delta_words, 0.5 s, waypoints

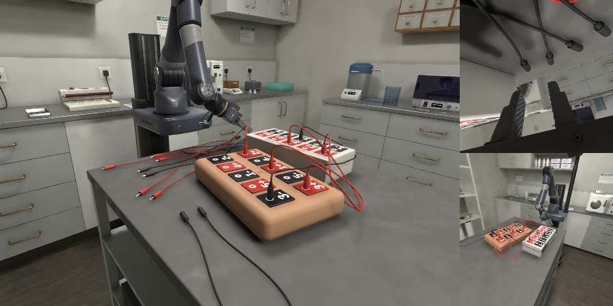R 68 249 981, 72 62 30, -39 1 92, 31. Base. Camera 1170, 1 34 94, 100 -2 0

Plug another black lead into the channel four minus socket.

R left 1 down 22 tipaway 2 cw 17 tipright 6 B500500500
